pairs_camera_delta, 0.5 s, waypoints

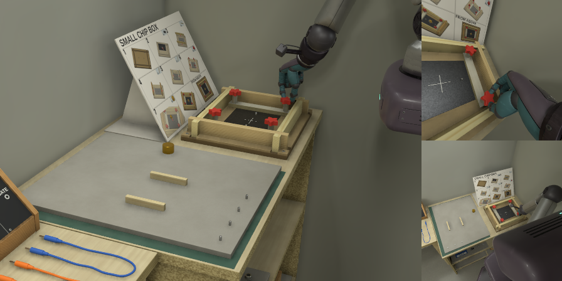R 226 -128 1665, -5 91 40, -38 -39 84, 6, tips 6 33 122, 17 63 125, 7 45 63, -10 42 56, -22 41 51. Base. Camera 630, 4 -91 -41

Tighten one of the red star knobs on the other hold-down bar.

position x=+2 y=+1 z=-4 rotation rx=-1.2 ry=+22.5 rz=+9.9 grip=-6 thumb thumb_x=+20 thumb_y=+27 thumb_z=-11 index index_x=+4 index_y=-31 index_z=-14 middle middle_x=+0 middle_y=+0 middle_z=+0 ring ring_x=+0 ring_y=+1 ring_z=+0 little little_x=+0 little_y=+0 little_z=+0 | base forward=+0 left=+0 turn_left=+0.0
